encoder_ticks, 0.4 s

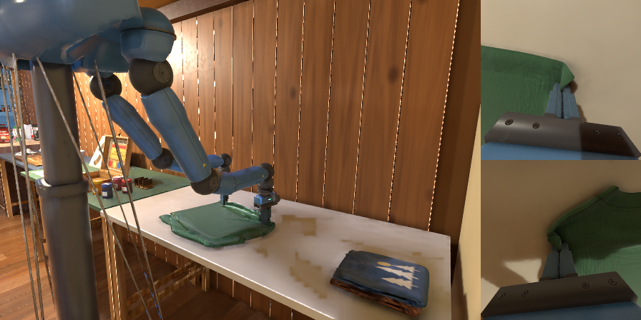R joints -5 22 71 0 -91 -80, 579 -175 16, 4 0 -100, -99 9 -4, 6. L joints -8 28 61 0 -90 -87, 595 142 16, -1 0 -100, 100 -9 -1, 6. Torso joints 717. Base. Camera -226 -933 482, 64 74 -17, 76 -65 0
1992,2302,2852,2042,1018,1140,6,1956,2369,2746,2048,1024,1057,6,717,0,0,2048

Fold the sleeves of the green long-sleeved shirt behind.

1986,2251,2958,2031,1018,1144,0,1954,2301,2884,2042,1017,1064,4,717,0,0,2048
